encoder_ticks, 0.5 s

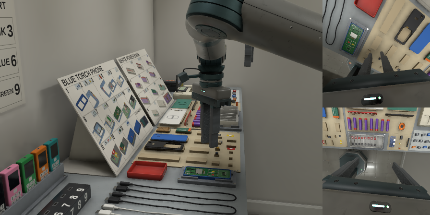R joints -10 126 18 114 125 -81 31, 451 -435 234, 0 0 -100, 0 -100 0, 128. L joints 114 22 -114 113 -74 69 -52, 519 61 60, 0 1 -100, 70 -72 0, 32. Torso joints 618. Base. Camera 358 997 412, 30 -92 -26, -95 -31 -1
1936,3478,2257,3350,3465,1127,2396,128,3343,2300,755,3337,1201,2837,1455,32,618,0,0,2048

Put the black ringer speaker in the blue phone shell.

1935,3478,2257,3351,3464,1128,2397,128,3347,2164,756,3264,1239,2802,1785,32,619,0,0,2048
